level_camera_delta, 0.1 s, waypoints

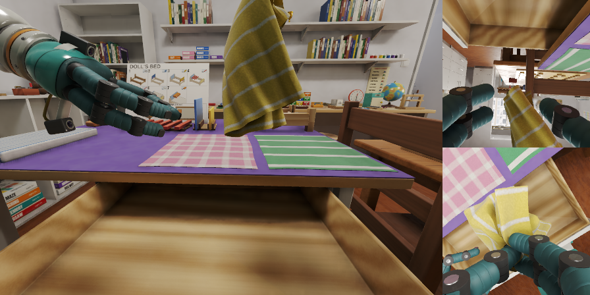R 56 -136 277, 0 100 -1, 81 0 -58, 0, tips 0 -4 146, 12 2 147, -12 5 147. L -75 29 235, 90 43 -4, 4 0 100, 41, tips 0 30 146, 12 -28 147, -12 -29 147. Base. Head 3 17. Camera 934, 0 30 96, 100 0 0

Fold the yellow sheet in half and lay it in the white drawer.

R499500499500501500500t500528481i500478487m500477488 L530500500500500501501t500500500i500500500m500500500 B500500500 E500504
